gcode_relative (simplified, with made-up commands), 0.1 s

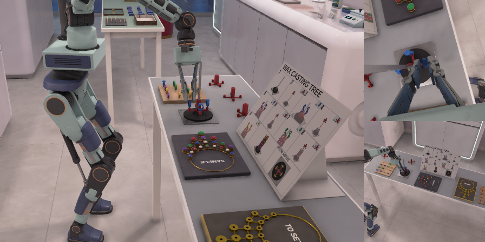R 521 -350 89, 10 -42 -90, -98 -21 -1, 18. Base. Camera 516 -1766 658, -1 90 -43, 100 3 3

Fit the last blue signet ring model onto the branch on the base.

G91 G1 X-2.2 Y7.0 Z7.5
